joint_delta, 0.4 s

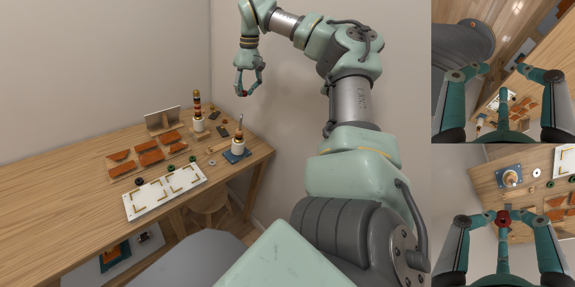R joints 131 59 -121 70 -119 127 103, 488 -510 290, 0 -1 -100, 77 64 -1, 25, tips 0 -21 146, 18 10 146, -18 10 146. L joints 113 63 -67 135 -107 144 85, 277 281 302, 0 0 -100, 50 87 0, 55, tips 0 36 146, 31 -18 146, -31 -17 146. Torso joints 365. Base. Head -39 42. Camera 90 -53 556, 58 -47 -67, -63 -78 0

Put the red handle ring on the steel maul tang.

R509553530661494501619485t500512494i485490492m516491491 L500499499499499500499499t500500500i500500500m500500500 B500500500
